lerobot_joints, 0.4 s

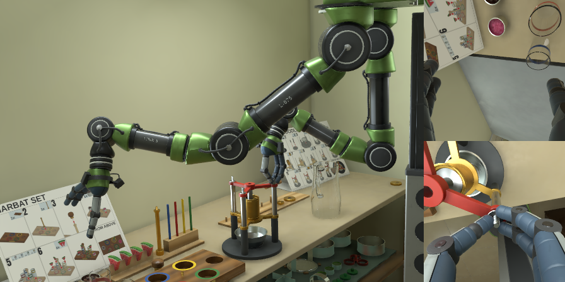R joints -12 -9 131 32 -95 136, 393 -94 243, 0 0 -100, -39 -92 0, 2, tips 0 -9 145, 12 10 147, -12 11 147. L joints 20 45 58 -27 -101 -46, 728 506 275, 47 14 -87, -80 49 -35, 126, tips 0 75 145, 12 -74 147, -12 -74 147. Torso joints 752. Base. Camera -213 1584 744, 44 -88 -20, -90 -43 -5
{"right_j1.pos": -12.3, "right_j2.pos": -9.2, "right_j3.pos": 131.2, "right_j4.pos": 31.5, "right_j5.pos": -94.9, "right_j6.pos": 135.9, "right_grip.pos": 2, "right_thumb_x.pos": 0.0, "right_thumb_y.pos": -8.7, "right_thumb_z.pos": 144.6, "right_index_x.pos": 11.5, "right_index_y.pos": 10.3, "right_index_z.pos": 146.8, "right_middle_x.pos": -11.5, "right_middle_y.pos": 10.6, "right_middle_z.pos": 146.7, "left_j1.pos": 20.1, "left_j2.pos": 45.3, "left_j3.pos": 57.5, "left_j4.pos": -27.3, "left_j5.pos": -101.3, "left_j6.pos": -46.3, "left_grip.pos": 100, "left_thumb_x.pos": 0.0, "left_thumb_y.pos": 75.2, "left_thumb_z.pos": 145.4, "left_index_x.pos": 11.5, "left_index_y.pos": -74.1, "left_index_z.pos": 146.5, "left_middle_x.pos": -11.5, "left_middle_y.pos": -74.1, "left_middle_z.pos": 146.5, "t1.pos": 752.4, "forward.pos": 0.0, "left.pos": 0.0, "turn_left.pos": 0.0}

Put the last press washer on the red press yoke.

{"right_j1.pos": -12.2, "right_j2.pos": -9.3, "right_j3.pos": 131.1, "right_j4.pos": 31.6, "right_j5.pos": -94.8, "right_j6.pos": 135.8, "right_grip.pos": 29, "right_thumb_x.pos": 0.0, "right_thumb_y.pos": -28.7, "right_thumb_z.pos": 145.1, "right_index_x.pos": 11.5, "right_index_y.pos": 25.6, "right_index_z.pos": 146.5, "right_middle_x.pos": -11.5, "right_middle_y.pos": 26.2, "right_middle_z.pos": 146.5, "left_j1.pos": 20.1, "left_j2.pos": 45.3, "left_j3.pos": 57.5, "left_j4.pos": -27.3, "left_j5.pos": -101.3, "left_j6.pos": -46.3, "left_grip.pos": 100, "left_thumb_x.pos": 0.0, "left_thumb_y.pos": 75.2, "left_thumb_z.pos": 145.4, "left_index_x.pos": 11.5, "left_index_y.pos": -74.1, "left_index_z.pos": 146.5, "left_middle_x.pos": -11.5, "left_middle_y.pos": -74.1, "left_middle_z.pos": 146.5, "t1.pos": 752.3, "forward.pos": 0.0, "left.pos": 0.0, "turn_left.pos": 0.0}
